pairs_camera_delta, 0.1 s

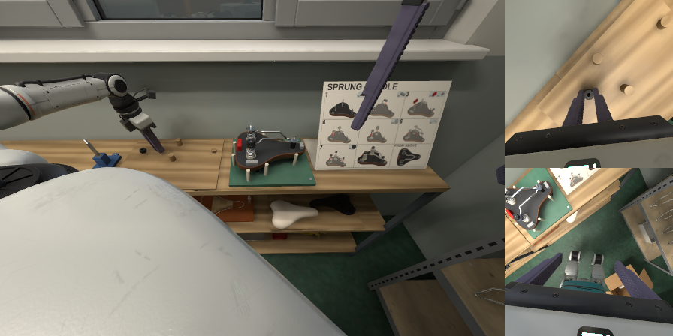R 194 -31 188, 0 69 73, 75 48 -46, 128. L -383 -81 685, 7 60 80, 80 44 -40, 22. Base. Camera 467, 0 -69 -73

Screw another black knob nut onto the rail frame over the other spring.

L: position x=+10 y=-12 z=-13 grip=-22
